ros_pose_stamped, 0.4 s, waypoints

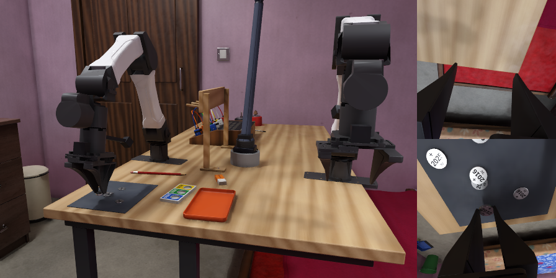R 440 -253 32, 21 1 -98, -10 99 -1, 19. L 396 296 111, 0 2 -100, -5 100 2, 75. Camera 1033 237 304, -92 -33 -20, -34 94 0
right_pose: {position: {x: 0.4397, y: -0.2532, z: 0.0317}, orientation: {x: -0.053, y: 0.993, z: -0.001, w: 0.106}}
right_gripper: {position: 0.0189}
left_pose: {position: {x: 0.3959, y: 0.2956, z: 0.1112}, orientation: {x: -0.027, y: 1.000, z: 0.009, w: 0.000}}
left_gripper: {position: 0.0750}

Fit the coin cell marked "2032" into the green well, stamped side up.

right_pose: {position: {x: 0.3659, y: -0.1319, z: 0.0427}, orientation: {x: -0.222, y: 0.974, z: -0.004, w: 0.034}}
right_gripper: {position: 0.0171}
